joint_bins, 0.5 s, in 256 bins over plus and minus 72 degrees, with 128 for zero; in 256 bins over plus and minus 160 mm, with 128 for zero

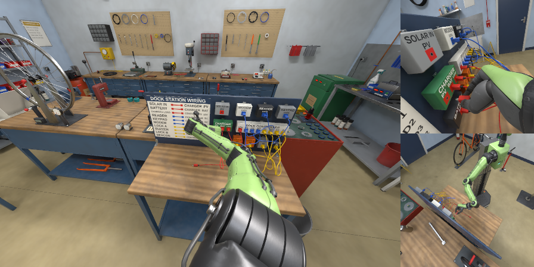R joints 14 60 78 -110 153, 357 -720 221, 21 -70 -68, -95 -30 1, 2, tips 15 34 124, 16 57 125, 7 45 62, -10 43 55. Torso joints 810. Base. Head -60 36. Camera 94 -76 702, 41 -70 -58, -86 -50 0

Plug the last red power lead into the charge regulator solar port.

133 127 119 135 126 1 128 122 131 127 134 132 128 128 128 128 128 128 128 128 128 128 128 128
